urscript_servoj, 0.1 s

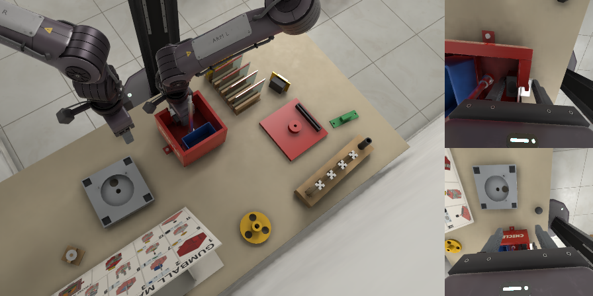R joints 103 32 -116 107 -68 5 49, 441 -121 1001, 0 1 -100, -91 -42 0, 69. L joints 80 11 -123 98 -57 -15 110, 346 26 835, 0 0 -100, -91 -42 0, 57. Torso joints 838. Base. Camera 816 9 1783, -34 13 -93, 18 98 7
servoj([1.7919, 0.5561, -2.0232, 1.8745, -1.1883, 0.0798, 0.8589]) # right
rq_move(94) # right
servoj([1.3876, 0.1977, -2.1400, 1.7092, -0.9916, -0.2622, 1.9205]) # left
rq_move(122) # left
set_torso([0.838])
set_base([0.000, 0.000, 0.0000])

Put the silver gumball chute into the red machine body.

rq_move(116) # left
set_base([0.000, 0.000, 0.0001])
